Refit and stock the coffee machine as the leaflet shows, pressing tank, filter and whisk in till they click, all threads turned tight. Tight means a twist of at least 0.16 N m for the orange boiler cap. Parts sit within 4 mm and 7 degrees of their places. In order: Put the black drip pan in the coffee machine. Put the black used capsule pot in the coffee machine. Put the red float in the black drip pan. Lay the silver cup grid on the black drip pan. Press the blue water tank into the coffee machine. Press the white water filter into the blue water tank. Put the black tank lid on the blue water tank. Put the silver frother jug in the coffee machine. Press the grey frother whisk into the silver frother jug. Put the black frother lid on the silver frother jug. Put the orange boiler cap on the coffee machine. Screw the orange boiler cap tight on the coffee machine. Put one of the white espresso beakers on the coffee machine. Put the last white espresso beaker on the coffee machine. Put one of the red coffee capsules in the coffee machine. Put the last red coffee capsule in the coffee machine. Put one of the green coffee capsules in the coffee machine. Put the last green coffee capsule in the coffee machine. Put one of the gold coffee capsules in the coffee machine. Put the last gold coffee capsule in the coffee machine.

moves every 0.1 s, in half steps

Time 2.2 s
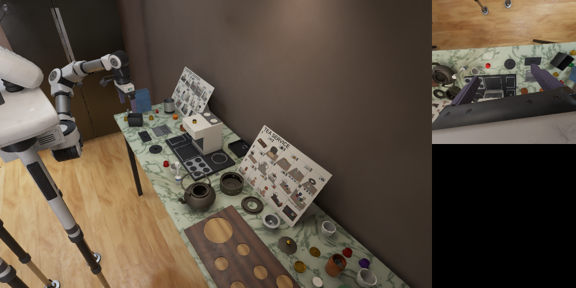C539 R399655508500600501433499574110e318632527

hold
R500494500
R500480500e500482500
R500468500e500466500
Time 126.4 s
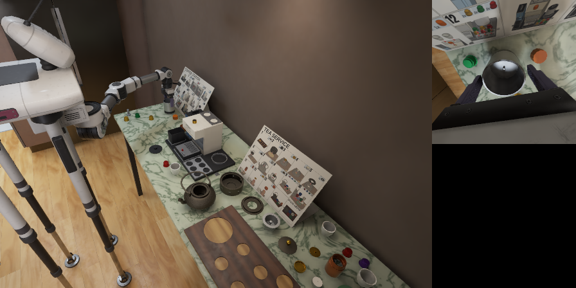C539 R423722642500600501555501416096e364667573

hold
hold
hold
R500500500500500500475
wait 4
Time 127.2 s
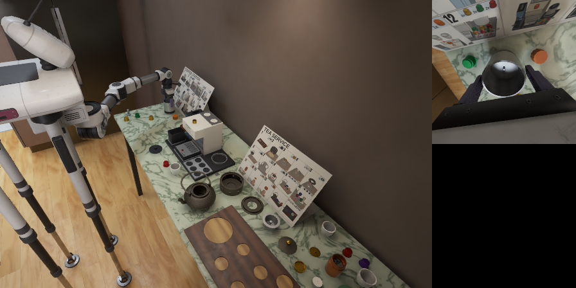C539 R423723642500600501555501416082e364668573

hold
hold
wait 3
R502482500
R503460497
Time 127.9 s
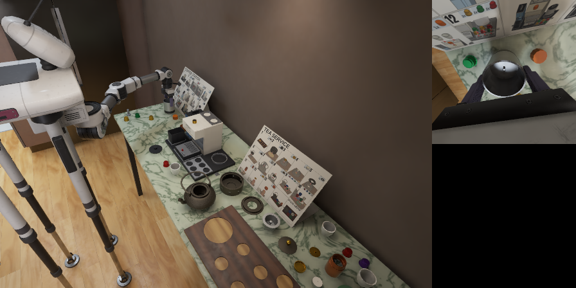C539 R423721642500600501555501416080e364667573

R510430488
R517410474
R530402457
R543406442
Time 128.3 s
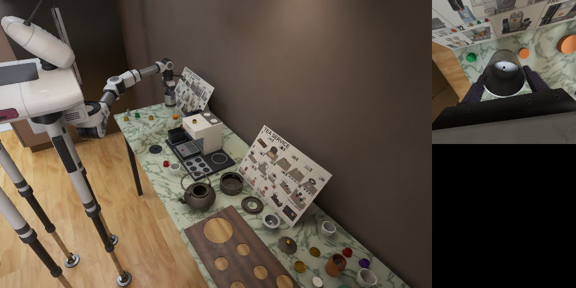C539 R428703635500600502555501416080e364659572

R552414427e503466495
R556422418e507468494
R561432413
R564438408
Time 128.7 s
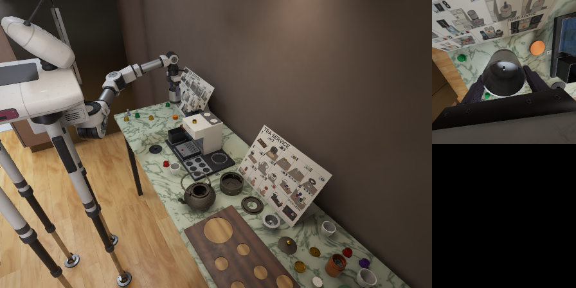C539 R440687618500600502555501416080e365651571

R566442406
R566446406
R568450406
R567452404
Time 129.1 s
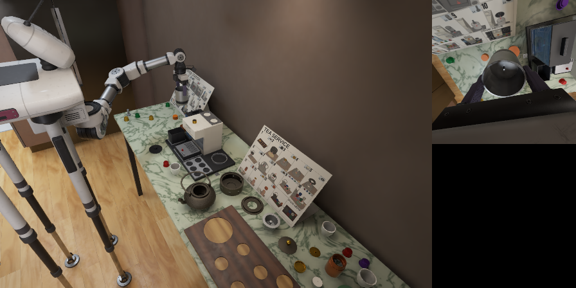C539 R454677597500600502555501416080e371645569

R567452404
R567450404
R565452404
R565452404
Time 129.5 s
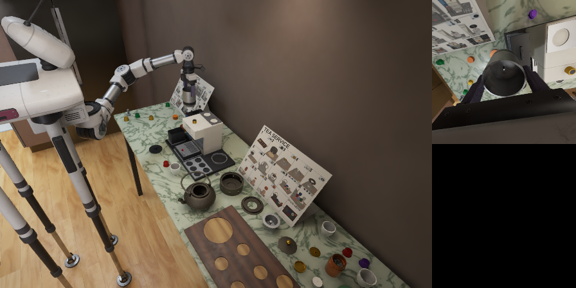C539 R468667577500600502555501416080e382639565

R566452406
R568452406
R567452404
R567452404
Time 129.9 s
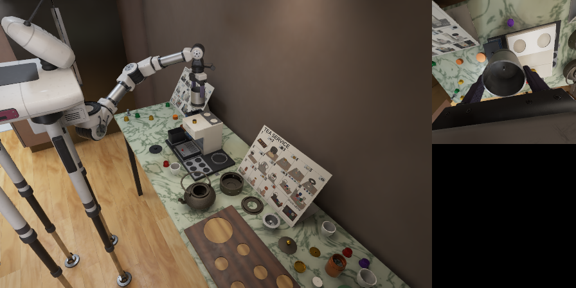C539 R483657556500600501554501416080e397633556

R565454404
R567456404
R569464401
R569476401
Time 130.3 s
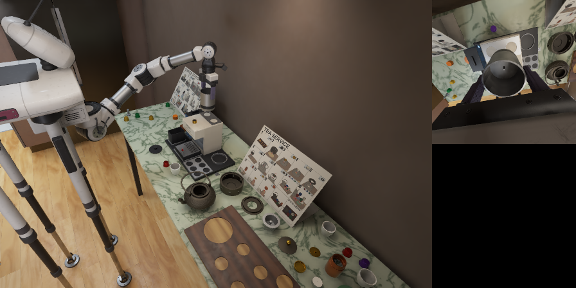C539 R497649536500600501554501416080e413628543

R567496404
R563514411
R553536423
R543556435
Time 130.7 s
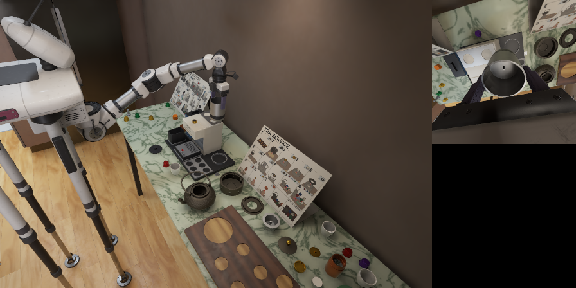C539 R510655518500600501554501416080e426630530

R532582450
R524600460
R515614474
R509618484
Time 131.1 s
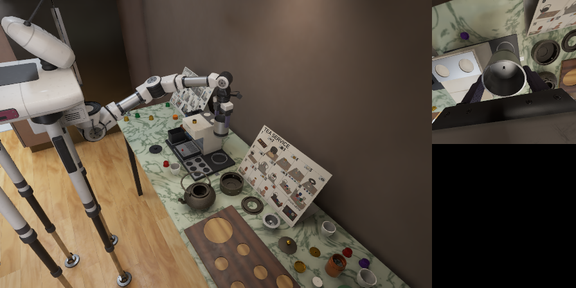C539 R515677510501600501555501416080e430639531

R503620493e503564532
R500620498
R498612498
R496600499
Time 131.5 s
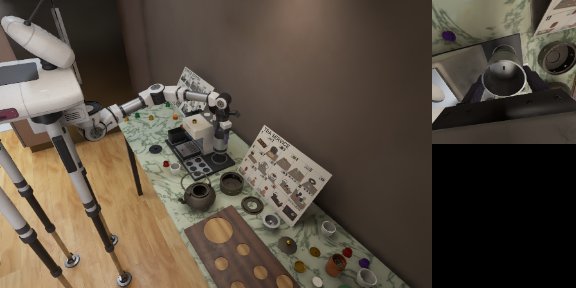C539 R515702510501600501555501416080e430652538

R498574498
R498550500
R498528500
R498514500
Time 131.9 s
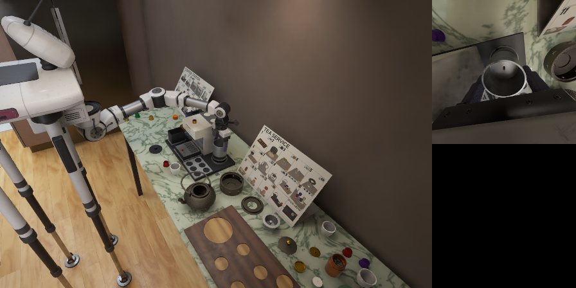C539 R515712510500600501555501416080e430658540

R500504500
hold
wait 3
R500498500
R500500500498502500500
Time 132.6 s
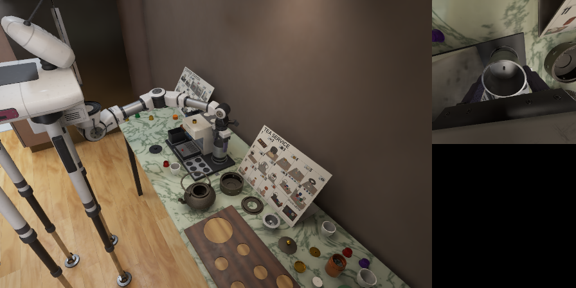C539 R515714510500600501554501416080e430658540

R500504500
R498506500500500498500
R498508500
R500508500
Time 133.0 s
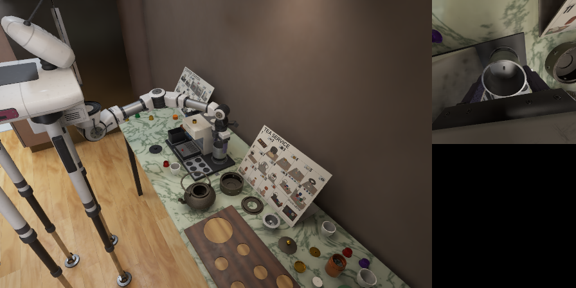C539 R515716510501600501554500416080e429659540

R500508500
R500508500
R498506500
hold
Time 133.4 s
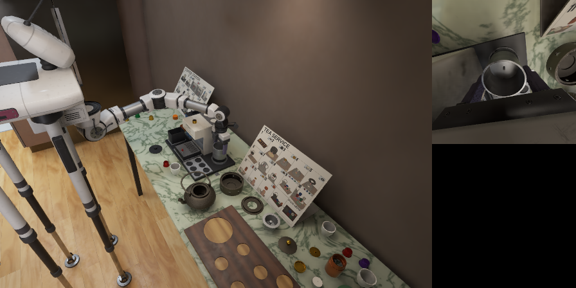C539 R515718510501600501554500416080e429661540

hold
R500498500
hold
R500500500500500500510
R500500500500500500509
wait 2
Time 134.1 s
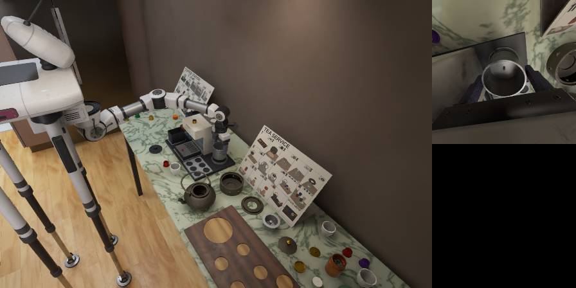C539 R515718510501600501554500416089e430661540

hold
hold
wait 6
R495482497498502500500
R493460495
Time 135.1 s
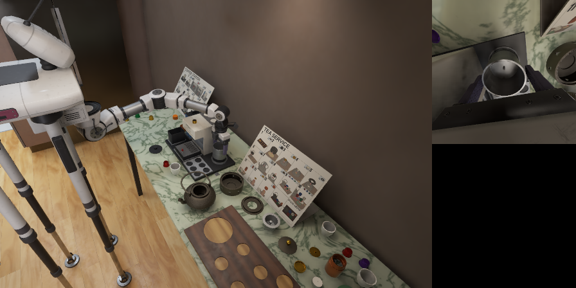C539 R514716510501600500554499416089e429660540

R495436497500502500500
R500420498
R500400500
R498386502
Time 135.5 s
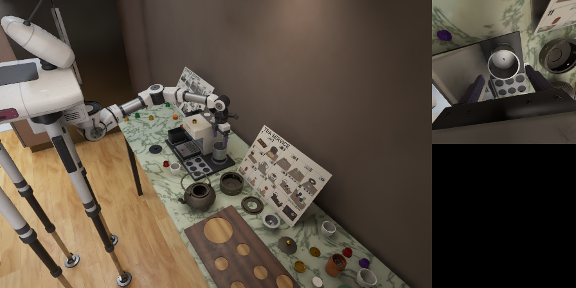C539 R514700509501600500553499415089e429652539

R491378506
R484380512
R472388522
R460398531500500500500
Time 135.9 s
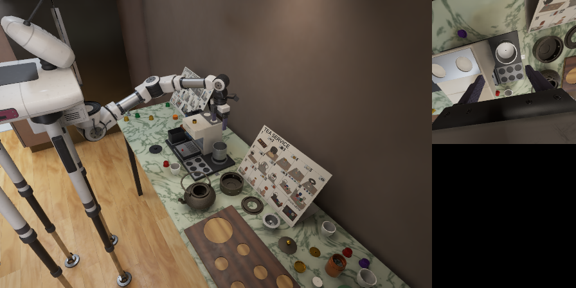C539 R510675512501600500553499415089e426640537

R447416540
R437436548
R422460558
R410478566
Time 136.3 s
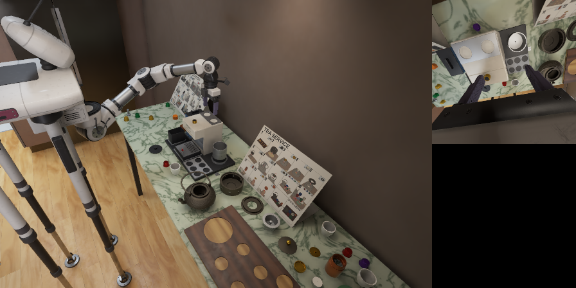C539 R497660522502600500553499415089e414632545

R403498570
R403514570498500500500e404518568
R403528570
R405536570
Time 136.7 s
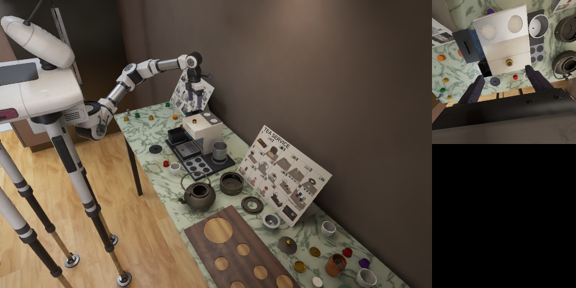C539 R476662537502600500553499415089e393635559

R405540570
R406540569
R406540569e391514524
R404540568e388506514
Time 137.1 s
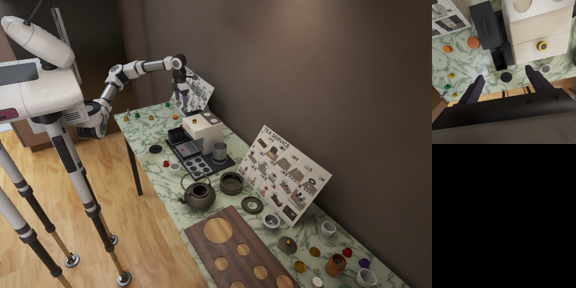C539 R456671551502600500553499415089e371640567

R404538568
R406538569
R406538569e396506492
R406538567e396502483
